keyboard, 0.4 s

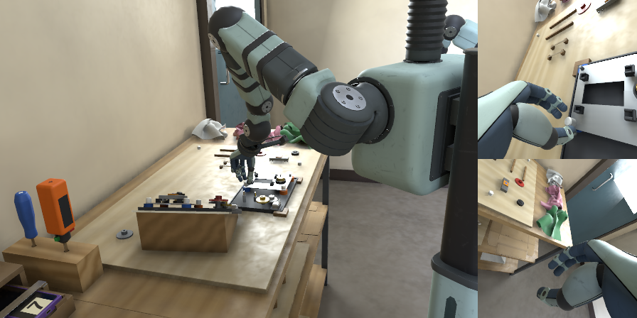R 482 326 1293, 0 100 0, -59 0 81, 27, tips 12 19 104, 20 60 106, 5 59 106, -8 34 55. L -8 471 1102, 1 100 0, 52 -1 -85, 21, tips 12 -22 104, 20 -56 105, 5 -56 105, -8 -34 55. Base. Camera 527, -2 35 94, 100 6 0

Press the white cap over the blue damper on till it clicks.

R> x1 L> a2 r7 x1
